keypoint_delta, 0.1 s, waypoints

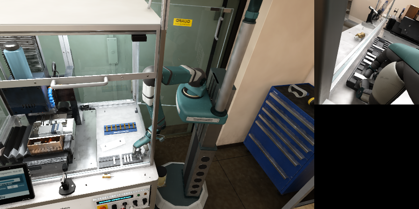R -37 984 735, -3 91 -40, -96 -14 -25, 0, tips 18 34 106, 19 53 109, 6 44 69. Base. Camera 1958, 4 62 79, 100 -7 0

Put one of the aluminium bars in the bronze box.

R490473500501500501501500501t500507497i501492496m500500497 B500500500
